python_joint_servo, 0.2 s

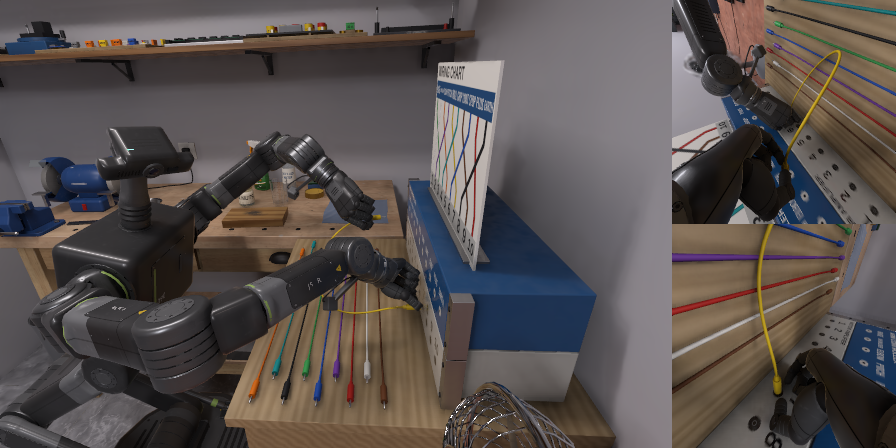R joints 119 28 -100 80 86 -41 -60, 721 -70 46, 81 -15 -56, -4 95 -31, 11, tips 18 28 107, 18 66 108, 7 43 74, -9 40 66, -21 39 59. L joints 138 32 -98 97 84 -60 -34, 622 85 176, 77 32 -56, -17 94 30, 1, tips 17 -35 106, 18 -57 108, 6 -45 62, -10 -43 55, -22 -42 50. Torso joints 137. Base. Camera 612 -694 513, -9 91 -41, 100 8 -4
right.servo_j([2.084, 0.484, -1.749, 1.395, 1.507, -0.722, -1.048])
right.gripper.move(0.011)
right.move_thumb(0.018, 0.028, 0.107)
right.move_index(0.018, 0.066, 0.108)
right.move_middle(0.007, 0.043, 0.074)
right.move_ring(-0.009, 0.040, 0.066)
right.move_little(-0.021, 0.039, 0.059)
left.servo_j([2.413, 0.561, -1.709, 1.686, 1.463, -1.045, -0.599])
left.gripper.move(0.001)
left.move_thumb(0.017, -0.035, 0.106)
left.move_index(0.018, -0.057, 0.108)
left.move_middle(0.006, -0.045, 0.062)
left.move_ring(-0.010, -0.043, 0.055)
left.move_little(-0.022, -0.042, 0.050)
torso.move(0.137)
base.move(0.000, 0.000, 0.000)

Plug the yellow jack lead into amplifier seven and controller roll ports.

right.servo_j([2.084, 0.484, -1.749, 1.394, 1.507, -0.722, -1.049])
right.move_thumb(0.017, 0.029, 0.107)
right.move_index(0.018, 0.065, 0.108)
left.gripper.move(0.000)
left.move_thumb(0.018, -0.043, 0.102)
left.move_index(0.019, -0.050, 0.105)
left.move_ring(-0.010, -0.042, 0.056)
